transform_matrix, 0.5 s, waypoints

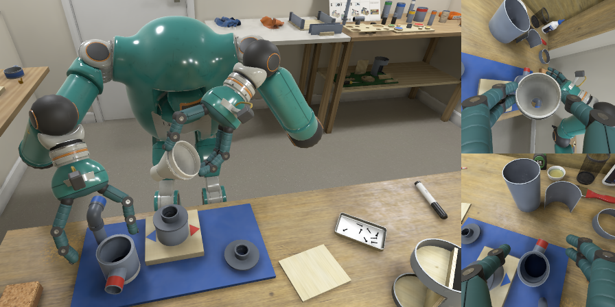R 671 -137 159, 54 26 -80, 43 -90 0, 89, tips 0 -53 146, 12 52 147, -12 52 146. L 587 23 271, 47 -66 -59, 4 -65 76, 65, tips 0 42 145, 12 -39 146, -12 -41 146. Base. Camera 1040 42 612, -79 11 -60, 13 99 1
right matrix: 0.726 0.432 0.535 0.671 0.345 -0.902 0.261 -0.137 0.595 -0.005 -0.803 0.159; gripper: 0.089; thumb: 0.000 -0.053 0.146; index: 0.012 0.052 0.147; middle: -0.012 0.052 0.146
left matrix: 0.882 0.036 0.469 0.587 0.377 -0.653 -0.657 0.023 0.282 0.757 -0.590 0.271; gripper: 0.065; thumb: 0.000 0.042 0.145; index: 0.012 -0.039 0.146; middle: -0.012 -0.041 0.146
base: 0.000 0.000 0.000

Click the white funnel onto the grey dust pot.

right matrix: 0.726 0.432 0.535 0.672 0.345 -0.902 0.260 -0.140 0.595 -0.004 -0.804 0.156; thumb: 0.000 -0.054 0.145; index: 0.012 0.053 0.147; middle: -0.012 0.053 0.146
left matrix: 0.808 -0.282 0.518 0.571 -0.008 -0.883 -0.468 -0.016 0.589 0.374 -0.716 0.252; gripper: 0.050; thumb: 0.000 0.025 0.142; index: 0.012 -0.026 0.145; middle: -0.012 -0.027 0.145
